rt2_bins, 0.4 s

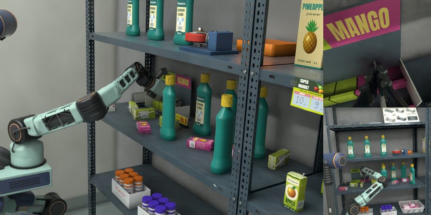R 708 -89 68, 82 1 -58, 1 -100 0, 2. Base. Camera -351 -1632 532, 52 82 -25, 85 -53 3

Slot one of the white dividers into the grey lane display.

0 128 128 120 128 128 128 255 128 128 128
